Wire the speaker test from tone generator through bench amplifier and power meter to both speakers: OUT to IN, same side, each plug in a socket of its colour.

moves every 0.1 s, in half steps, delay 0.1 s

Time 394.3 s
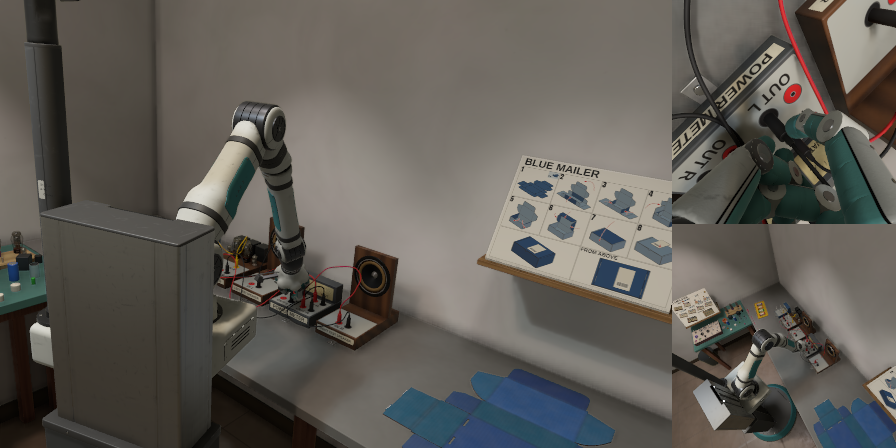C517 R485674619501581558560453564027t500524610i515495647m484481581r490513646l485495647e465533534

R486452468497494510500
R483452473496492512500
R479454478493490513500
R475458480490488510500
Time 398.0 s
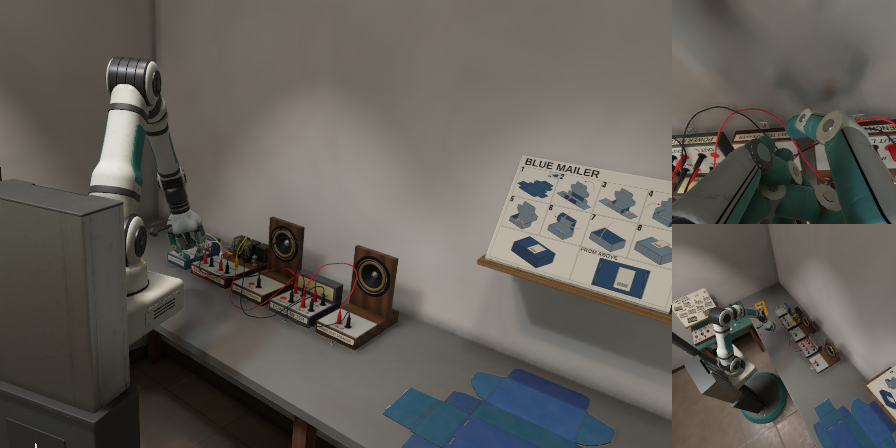C517 R403651623522597511517486598027t500524609i515495647m484482581r490513646l485495647e394518542

B509561500
B509556500
B508550500
B507543500
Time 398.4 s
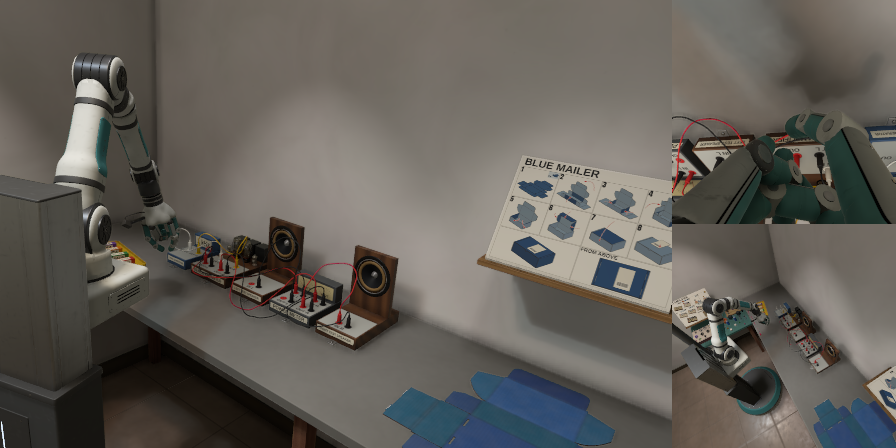C517 R377651636522597511517486598027t500524609i515495647m484482582r490513646l485495647e366518557

B506535500
B504525500
B502515500
hold
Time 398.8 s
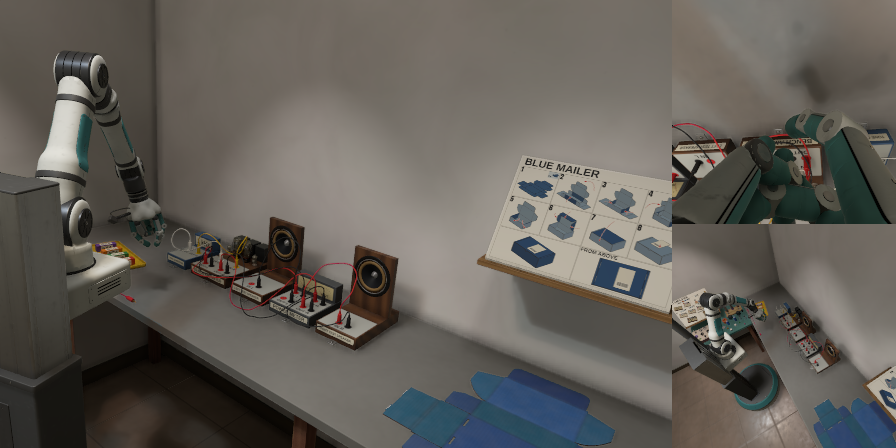C517 R367651642522597510517486598027t500524610i515495647m484481581r490513646l485495647e355518563

hold
hold
hold
hold
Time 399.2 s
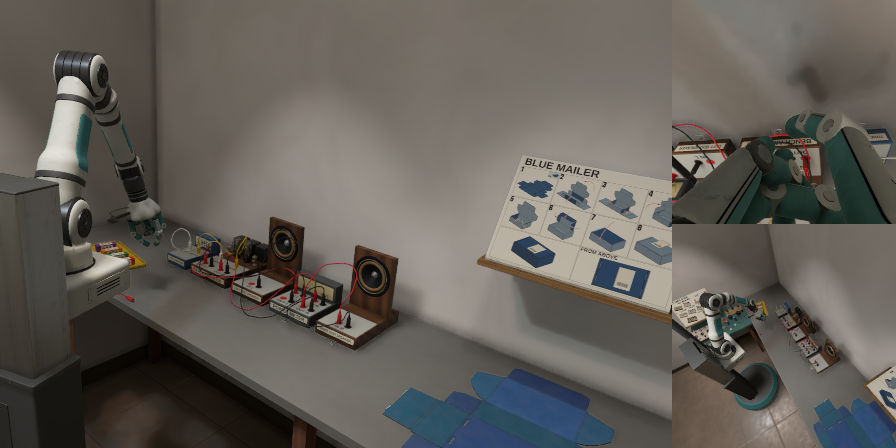C517 R367651641522597511517485598027t500524609i515495647m484482582r490513646l485495647e355518563

hold
hold
hold
R495502494497496498500
R488508489492492494500
